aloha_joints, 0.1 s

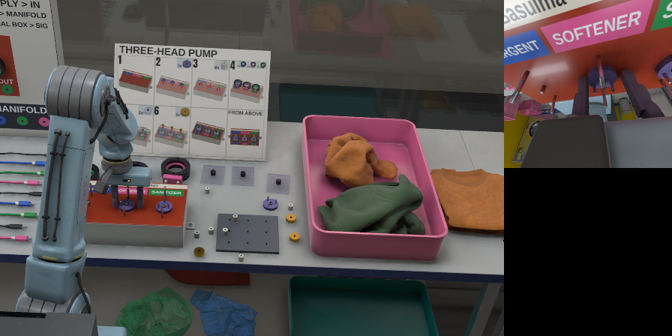R joints 14 23 8 117 -21 58 -18, 453 -54 85, -18 0 -98, 0 -100 0, 45. Torso joints 470. Camera -809 -322 1177, 79 -3 -61, 1 -100 5
[0.237, 0.408, 0.138, 2.048, -0.366, 1.017, -0.308, 0.62, 0.470]

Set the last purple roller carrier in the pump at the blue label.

[0.236, 0.402, 0.139, 2.044, -0.368, 1.028, -0.311, 0.73, 0.470]
